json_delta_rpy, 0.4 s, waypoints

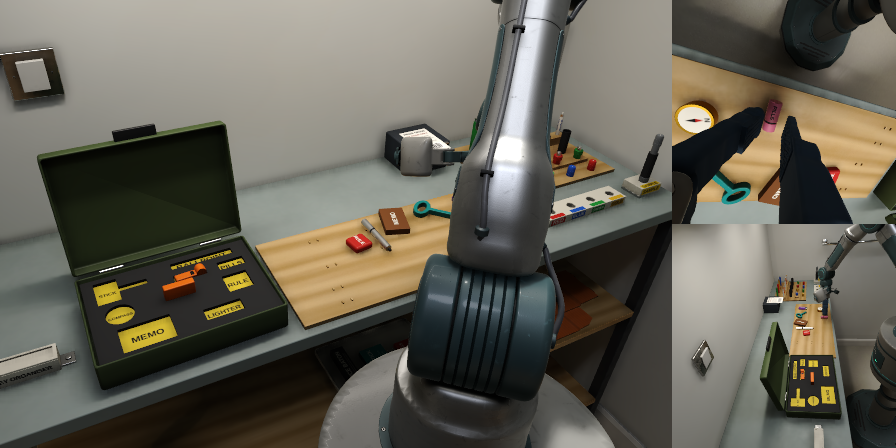R 422 -305 920, -1 21 -98, 0 98 21, 26. Base. Camera -265 309 1572, 73 -37 -57, -44 -90 2

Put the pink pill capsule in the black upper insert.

{"arm": {"position": {"x": 0.4, "y": -0.5, "z": -33.5}, "rotation": {"roll": -0.3, "pitch": 0.0, "yaw": -0.3}}, "base": {"forward": 0.0, "left": -0.1, "turn_left": 0.0}}
